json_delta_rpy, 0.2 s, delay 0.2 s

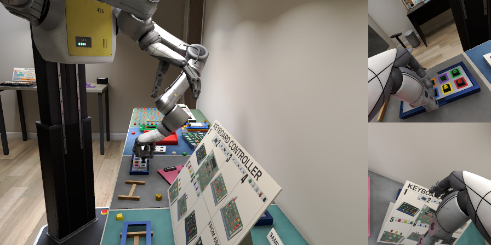R 624 -100 354, 5 3 -100, 91 41 6, 104, tips 9 -10 133, 25 112 135, 7 113 135, -11 113 131. L 395 23 33, -16 3 -99, 67 74 -9, 0, tips 18 -42 121, 20 -58 122, 7 -48 69, -11 -46 62. Base. Camera 1036 -697 480, -51 81 -28, 84 54 6

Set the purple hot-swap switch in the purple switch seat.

{"left": {"position": {"x": -6.4, "y": 16.1, "z": 16.7}, "rotation": {"roll": -0.4, "pitch": -0.9, "yaw": 9.0}, "thumb": {"thumb_x": -0.1, "thumb_y": 1.9, "thumb_z": 1.0}, "index": {"index_x": -1.0, "index_y": -0.8, "index_z": 0.5}, "middle": {"middle_x": -1.0, "middle_y": 0.8, "middle_z": 4.1}, "ring": {"ring_x": 0.0, "ring_y": 0.3, "ring_z": 2.2}}}
